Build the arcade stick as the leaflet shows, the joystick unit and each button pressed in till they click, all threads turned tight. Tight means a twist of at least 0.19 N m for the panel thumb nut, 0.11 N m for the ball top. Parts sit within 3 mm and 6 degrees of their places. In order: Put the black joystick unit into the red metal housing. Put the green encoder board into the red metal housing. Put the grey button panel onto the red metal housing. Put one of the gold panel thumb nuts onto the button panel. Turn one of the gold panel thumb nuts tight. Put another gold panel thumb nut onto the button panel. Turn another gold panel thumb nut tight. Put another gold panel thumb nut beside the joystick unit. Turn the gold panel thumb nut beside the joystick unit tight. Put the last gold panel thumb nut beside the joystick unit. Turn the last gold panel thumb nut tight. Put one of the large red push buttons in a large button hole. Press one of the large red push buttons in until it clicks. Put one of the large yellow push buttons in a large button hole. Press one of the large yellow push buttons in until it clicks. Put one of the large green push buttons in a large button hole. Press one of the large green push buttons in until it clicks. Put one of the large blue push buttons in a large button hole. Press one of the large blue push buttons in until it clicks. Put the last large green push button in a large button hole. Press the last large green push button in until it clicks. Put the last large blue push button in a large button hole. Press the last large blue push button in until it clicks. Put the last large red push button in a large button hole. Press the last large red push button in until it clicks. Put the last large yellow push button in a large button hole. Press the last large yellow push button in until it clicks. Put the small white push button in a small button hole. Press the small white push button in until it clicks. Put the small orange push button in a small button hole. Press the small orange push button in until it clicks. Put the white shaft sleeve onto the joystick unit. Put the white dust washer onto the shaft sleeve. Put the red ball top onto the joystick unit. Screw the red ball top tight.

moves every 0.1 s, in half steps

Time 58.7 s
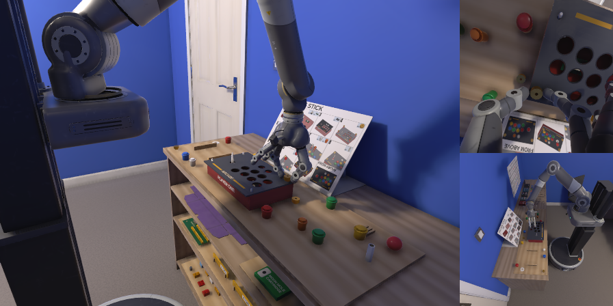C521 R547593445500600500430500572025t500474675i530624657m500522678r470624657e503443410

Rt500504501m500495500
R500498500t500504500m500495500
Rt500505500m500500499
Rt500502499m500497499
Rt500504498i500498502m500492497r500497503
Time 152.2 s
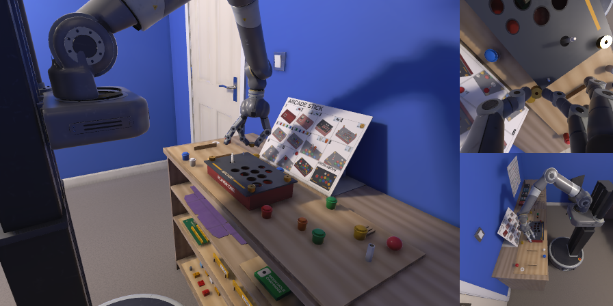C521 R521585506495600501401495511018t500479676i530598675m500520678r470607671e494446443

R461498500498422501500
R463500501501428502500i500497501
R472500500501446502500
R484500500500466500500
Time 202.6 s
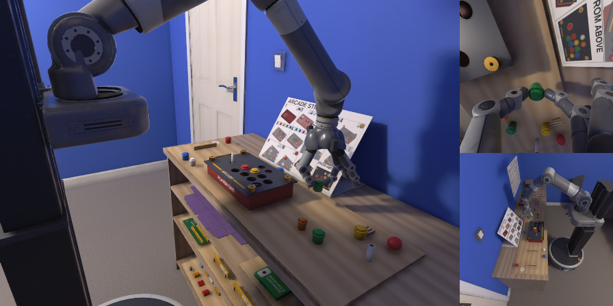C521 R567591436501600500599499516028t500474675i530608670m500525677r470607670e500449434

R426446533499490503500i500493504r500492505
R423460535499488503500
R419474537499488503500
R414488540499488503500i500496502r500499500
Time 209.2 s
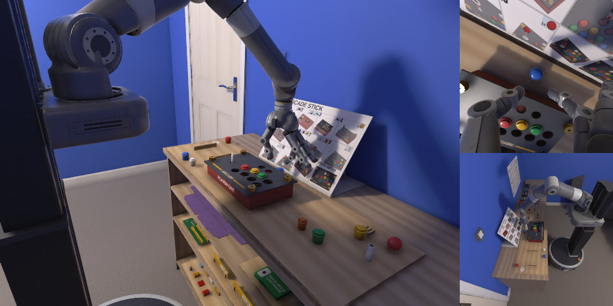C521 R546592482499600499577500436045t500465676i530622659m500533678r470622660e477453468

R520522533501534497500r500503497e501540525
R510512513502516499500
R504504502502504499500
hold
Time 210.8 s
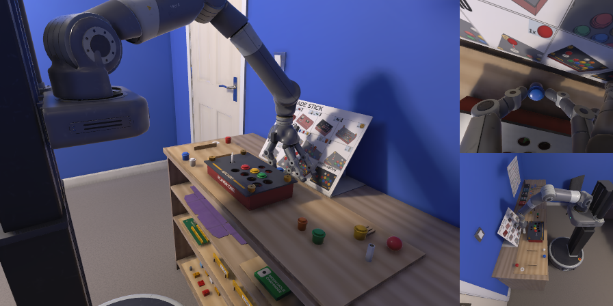C521 R549605485500600500569500428033t500471676i530625657m500527678r470619662e481466472

Rt500505500m500495500
Rt500501500m500498500
Rt500504499i500498502m500493498r500504496
R500502500t500508497i500493506m500487495r500501500
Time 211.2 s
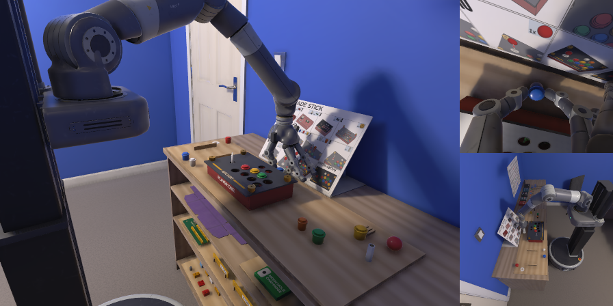C521 R549605485500600500569500428030t500473676i530624658m500525678r470618662e481465472

R500500500t500510496i500493506m500485494r500496503
R499490498i500492506m500486495r500494505
R498478497t500510497i500492506m500485496r500492506
R496458489500498500500i500492506r500492505
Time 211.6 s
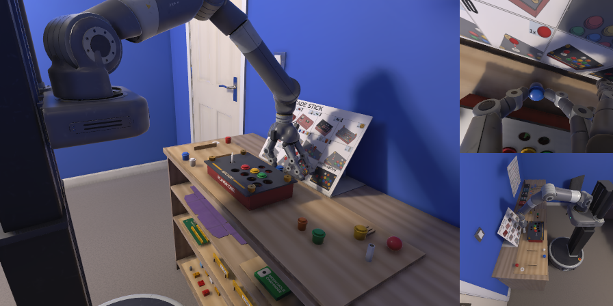C521 R548602485500600500569500428028t500474675i530614666m500525678r470612668e480464472

R491438477500494500500i500492505r500494504
R484428463500490500500i500492505m500485495r500495503
R478428448500486500500i500492505r500494504
R471446433498482501500i500492505r500495503
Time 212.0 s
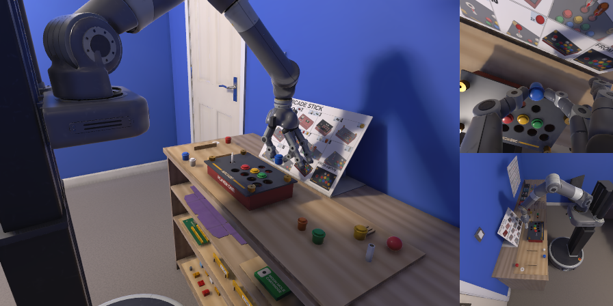C521 R544587475501600501575500434028t500474675i530604672m500525678r470604672e476449466

R466466420498478501500i500492504
R462486411499476503500
R460496407499474503500
R460504410498476501500i500497501r500499500
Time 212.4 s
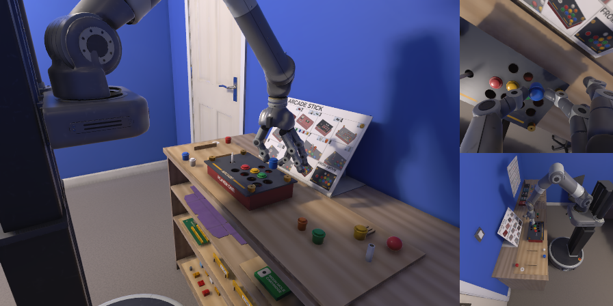C521 R536584456501600500587500450028t500474675i530597675m500525678r470602674e476437454

R465508418500478500500
R475510443501484502500r500498501
R486510464499490503500r500496502
R493508485
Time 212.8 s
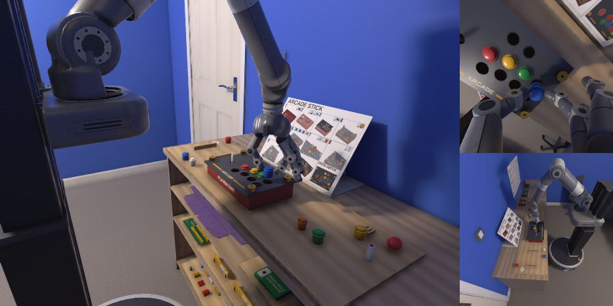C521 R531586444500600501591500460028t500474675i530595676m500525678r470599675e480433445

hold
hold
hold
R500504500
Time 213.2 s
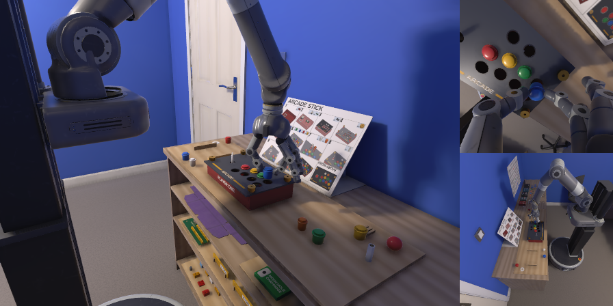C521 R531586444500600500591500459028t500474675i530595676m500525678r470597676e480433446

R502508499
R502514499
R502520499
R500522500
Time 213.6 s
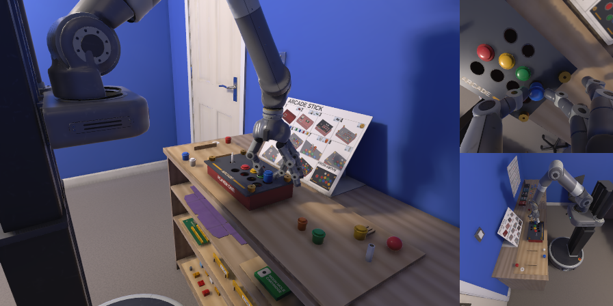C521 R531590444499600500591501459028t500474675i530595676m500525678r470597676e482435446

R500520500
R500514500
R500508500
hold
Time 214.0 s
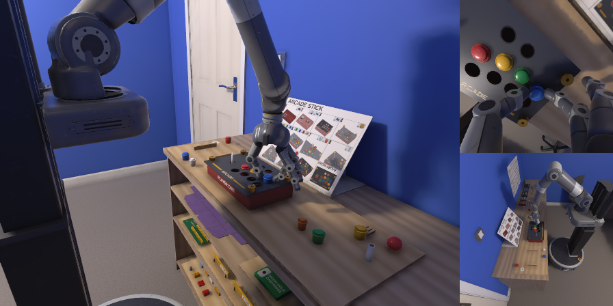C521 R531593444500600500591500459028t500474675i530595676m500525678r470597676e484437446

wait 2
Rt500505499m500492498
Rt500501500m500499500
R500500500500498500500t500499500m500501500
Rt500497500m500503500
R500496500t500496500m500503500
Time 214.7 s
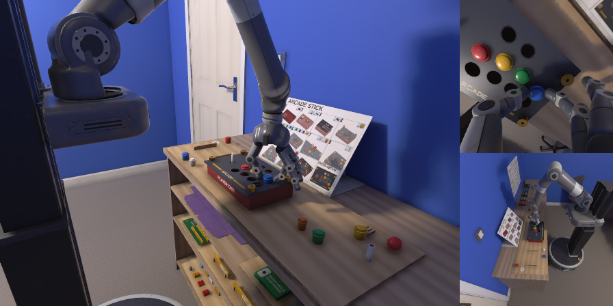C521 R531593444500600500592500460032t500472676i530595676m500527679r470597676e484437446

R500494500t500496500m500503500
R500490500i500510495r500509495
R500488500t500505500i500530481m500494500r500527481
R502490499t500505500r500526482
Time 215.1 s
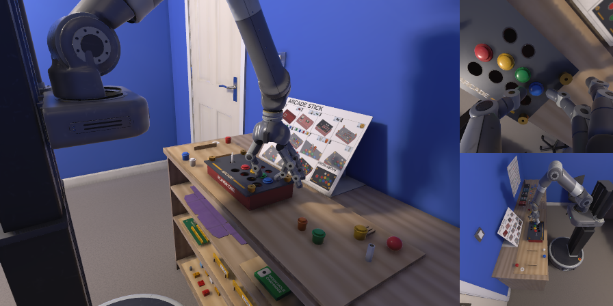C521 R531591444500600500592500460036t500469676i530607670m500529679r470607670e483436446

R502492499t500505500
Rt500505500m500494499
R502498499t500505500m500494500
Rt500505500m500494500
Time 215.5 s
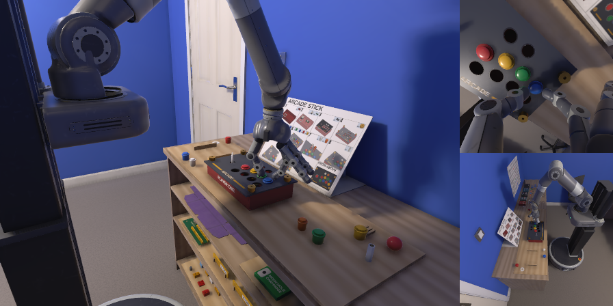C521 R532590444500600500592500460022t500476676i530624657m500520678r470625657e482435446

R502500499t500505500m500495500
R502500499t500505500m500494500
Rt500505500
R502502499t500505500
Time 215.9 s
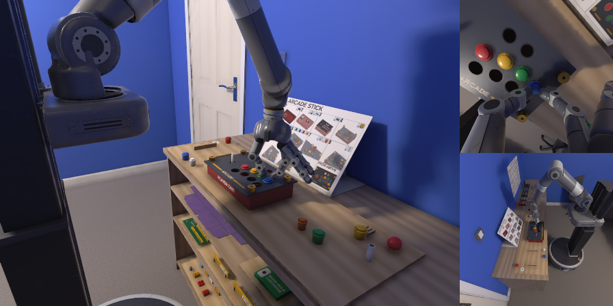C521 R532590444500600500592500460010t500481676i530625657m500514679r470625657e483435446

R502504499t500503499m500495498r500499501
R500506500t500506498i500497502m500490496r500496503
R500508500t500502500i500500499m500501500r500500499
R500512500i500501499m500503502r500501499
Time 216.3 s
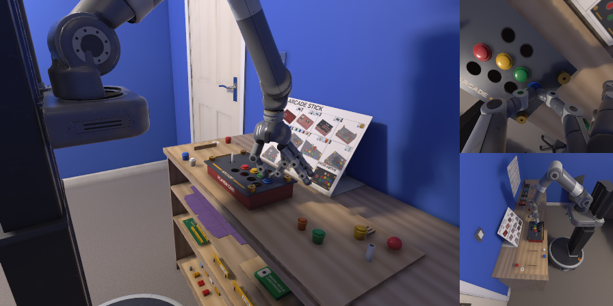C521 R532591444500600500592500460000t500486675i530622659m500508676r470622659e483436446

R500514500m500505502
R500516500m500506503
R500516500m500507503
Rt500500501m500508504
Rm500509504
Rm500510505
Rt500499501m500511505
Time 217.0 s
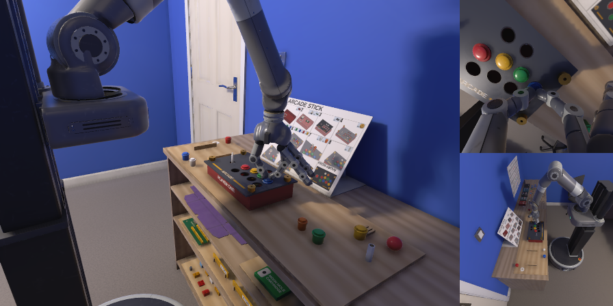C521 R532591444500600500592501460000t500486676i530625657m500508676r470624657e484437446

Rm500512505
R502508499m500513506
R502500496t500494501m500519506
R508488486t500483501m500530505
R515478467499502498500t500478500m500540502e496488489
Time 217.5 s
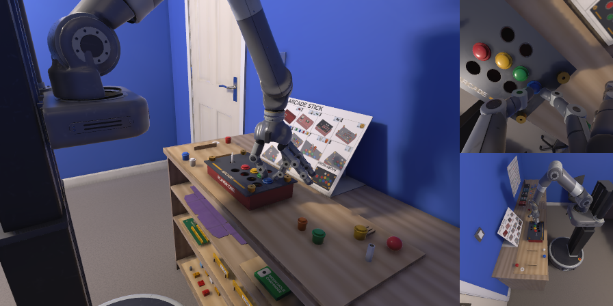C521 R533590443500600500592500460020t500480677i530625657m500524681r470624657e483436445

R527480444500504500500t500483499m500515498e509492476
R534490425500506500500t500491499m500499497
R542498411500506500500
R542500407500506500500m500494499
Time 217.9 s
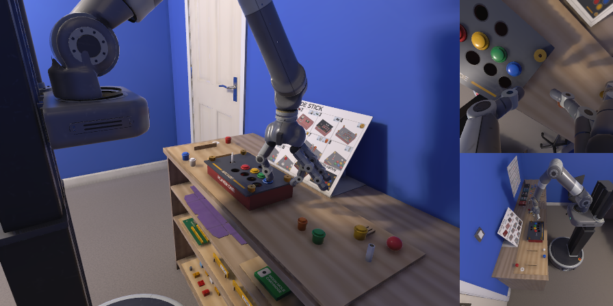C521 R540588427500600500590500457048t500465676i530625657m500536678r470624657e488435437

R540500408500506500500
R541500410500506500500
R543502409500506500500
R541508410500506500500
